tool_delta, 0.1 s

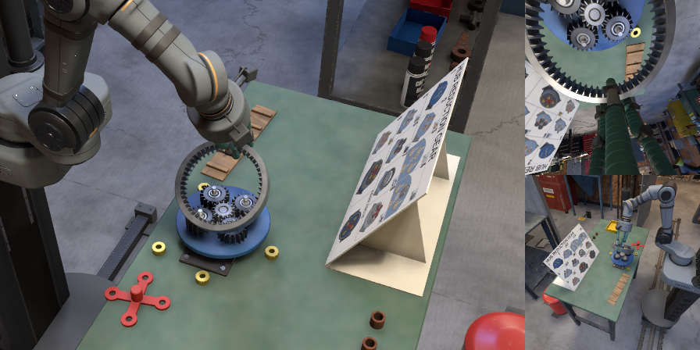R -14 953 1068, 20 86 46, -97 25 -5, 24. Base. Camera 1135, 2 70 72, 100 -3 0

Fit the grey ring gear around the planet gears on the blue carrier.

R503503500499503500476 B500500500
